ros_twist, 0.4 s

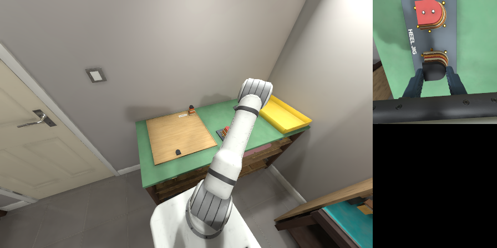R 441 -540 929, 0 -1 -100, 100 -8 0, 40. Base. Head -25 45. Camera -3 116 1578, 64 -30 -71, -42 -91 0

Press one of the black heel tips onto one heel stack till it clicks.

twist: {linear: {x: -0.001, y: -0.012, z: -0.001}, angular: {x: 0.00, y: 0.00, z: 0.00}}
gripper: {position: 0.031}
cmd_vel: {linear: {x: 0.000, y: 0.000}, angular: {z: 0.000}}
head: {pan: 0.00, tilt: 0.00}
